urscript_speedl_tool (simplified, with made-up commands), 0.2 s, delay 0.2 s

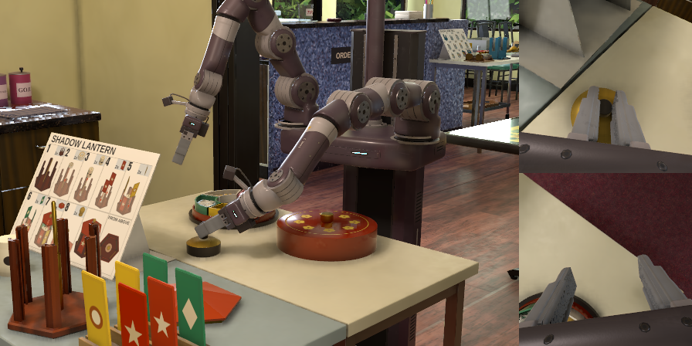R -224 447 2111, -37 93 -2, -2 1 100, 76. L -125 527 1681, -82 52 25, 30 1 95, 19. Base. Camera 583, 0 23 97, 100 0 0

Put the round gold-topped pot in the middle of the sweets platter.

right: speedl(in_tool([0.001, -0.001, 0.001, 0.00, 0.00, 0.00]), a=5)
right: rq_move(49)
left: speedl(in_tool([0.119, 0.044, -0.067, -0.07, -0.01, 0.04]), a=5)
left: rq_move(231)
set_base([0.000, 0.000, 0.00])
